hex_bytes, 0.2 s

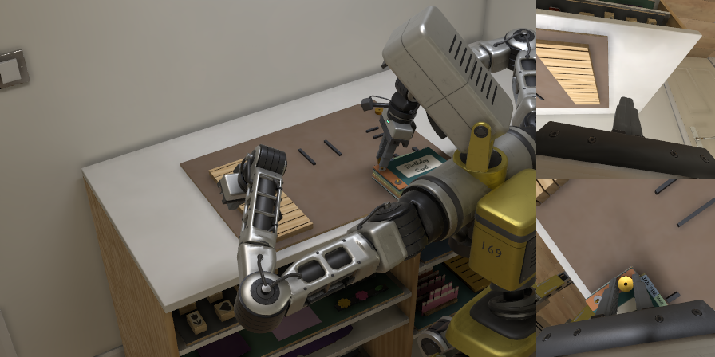R 229 1098 1572, -29 96 -3, -10 0 100, 24. L -125 1003 1293, -39 80 45, -89 -19 -42, 0. Base. Camera 1172, -3 59 81, 100 5 0

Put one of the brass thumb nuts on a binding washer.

7F17F38347E980C7F5DEF800800800800800800FFF800800800
